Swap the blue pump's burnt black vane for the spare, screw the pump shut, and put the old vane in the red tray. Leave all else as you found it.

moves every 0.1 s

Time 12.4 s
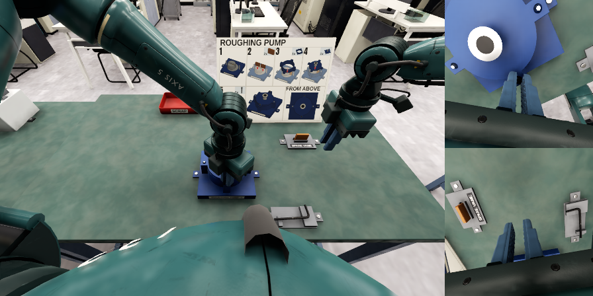C548 R564589333500600500501500400014e610511278 L501604317501600500578499438008e443501318 E510549

L497500500500438502500
L498500500500438501500e500499500
L498500500500438502500
L498500500500438501500e499501500
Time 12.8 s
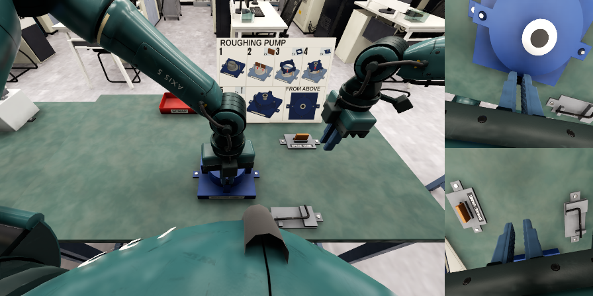C548 R564589333500600500501500400014e610511278 L500605317501600500600499509008e443501317 E510549

L498500500500438501500
L498500500500438501500e504495497
L499500500500442502500
L499500500500462501500
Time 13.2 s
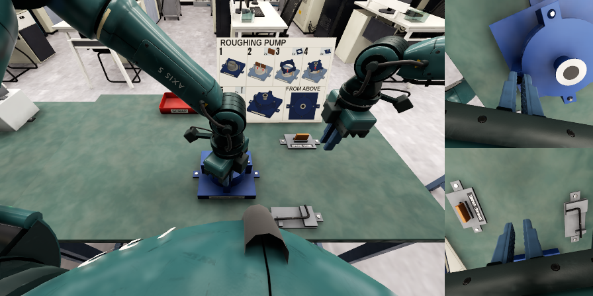C548 R564588333500600500501500400014e610511278 L500605317500600500548500588008e445498316 E510549

L499500501500485501500
hold
hold
L499500501500503500514
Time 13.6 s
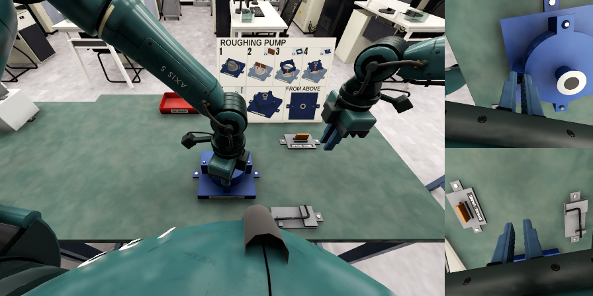C548 R564589333500600500501500400014e610511278 L500605317500600500536500593008e446498316 E510549

L499500501500509500500
L499500501500528500500
L500500500500548499500
L500500499500559499500
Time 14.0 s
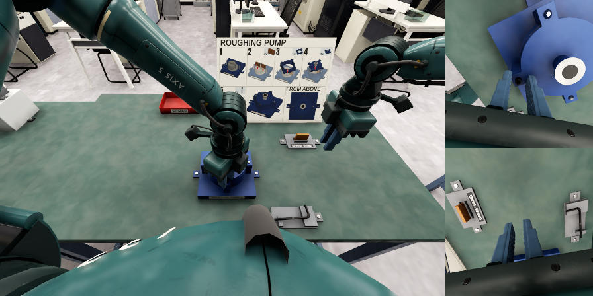C548 R564589333500600500501500400014e610511278 L500604317500600500568500573022e443500317 E510549

L500500499500560499500
L500500500500561500500e492511505
L500500500500561500500
L501500500500561499500
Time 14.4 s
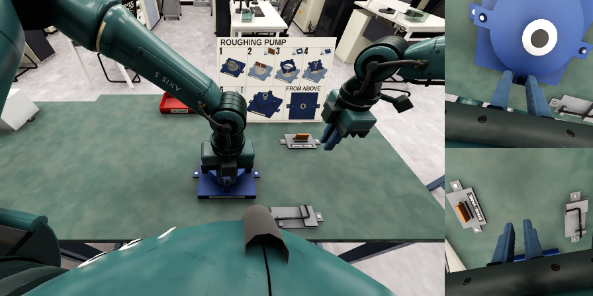C548 R564588333500600500501500400014e610511277 L500604317500600500600500496022e439505320 E510549

L500500500499561499500
L500500500500560499500e494509504
L500500500500560499500
L500500500500561499500
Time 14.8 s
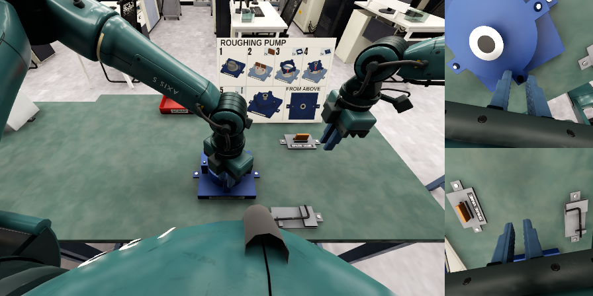C548 R564589333500600500501500400014e610511278 L500605317500600500561500421022e436510321 E510549

L500501500500561499500e496508502
L500500500500561499500
L500500500500561500500
L500500500500561500500
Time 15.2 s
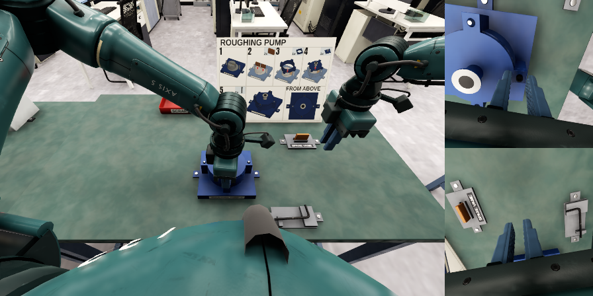C548 R564589333500600500501500400014e610511278 L500604317500600500489500401022e434514322 E510549

L500500500499561499500e496507502
L500500500499561499500
L500500500500561499500
L500501500500561499500e498505501
